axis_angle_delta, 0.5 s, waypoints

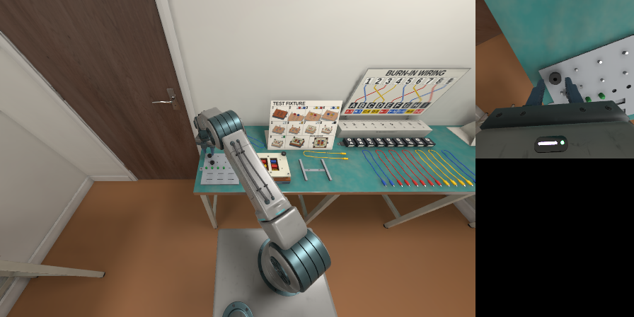R 636 316 852, 0 0 -100, -28 -96 0, 40. Base. Camera 0 149 1572, 63 -1 -78, -1 -100 0

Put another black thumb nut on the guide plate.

position: 0.0 -0.1 -2.2; rotation: -0.10 0.03 0.99 2.0
base: 0.0 0.0 0.0
